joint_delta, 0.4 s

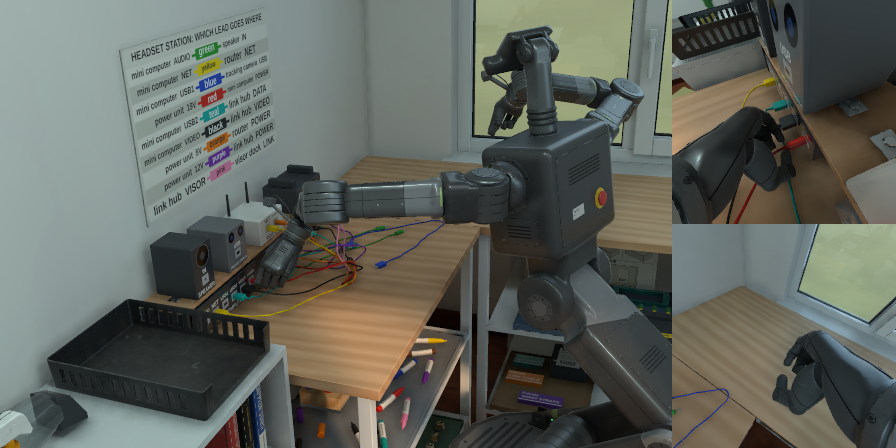R joints 128 82 -91 141 -110 102 -62, 398 -336 266, 35 21 -91, 52 -85 0, 6, tips 18 32 107, 18 63 107, 7 44 74, -10 40 66, -21 39 59. L joints 101 45 -115 87 -122 89 -13, 582 396 29, 43 8 -90, 32 -94 7, 7, tips 18 -31 106, 18 -63 108, 7 -43 72, -10 -40 66, -21 -39 59. Torso joints 193. Base. Camera -786 1531 907, 65 -66 -38, -73 -68 -6

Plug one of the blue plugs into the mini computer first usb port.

R501500500500501500500499t500500500i500500500m500500500r500500500l501500500 L539526511563514547503499t500500500i500499499m500500501r500500500l501500500 B500500500
